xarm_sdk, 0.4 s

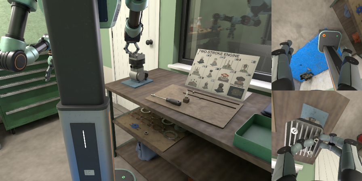R 642 -186 237, 0 0 -100, 39 92 0, 13, tips 0 -16 129, 12 15 131, -12 14 130. L 277 255 171, 0 0 -100, 0 -100 0, 126, tips 0 75 145, 12 -74 147, -12 -74 147. Base. Camera -784 -250 540, 92 3 -40, 2 -100 -2
right.set_servo_cartesian([641.7, -186.0, 236.6, 180.0, -0.2, 157.2])
right.set_gripper_position(86)
right.move_thumb(0.0, -15.5, 129.1)
right.move_index(11.5, 14.7, 130.9)
right.move_middle(-11.5, 14.0, 130.4)
left.set_servo_cartesian([276.5, 254.9, 170.8, 179.8, 0.1, -0.1])
left.set_gripper_position(850)
left.move_thumb(0.0, 75.1, 145.5)
left.move_index(11.5, -74.1, 146.5)
left.move_middle(-11.5, -74.1, 146.5)
base.move(0.0, 0.0, 0.0)

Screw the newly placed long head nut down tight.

right.set_servo_cartesian([640.9, -181.0, 236.9, 179.7, 0.0, 212.3])
right.set_gripper_position(85)
right.move_index(11.5, 14.9, 131.4)
right.move_middle(-11.5, 13.6, 130.4)
left.set_servo_cartesian([276.6, 254.8, 170.9, 179.7, 0.1, -0.1])
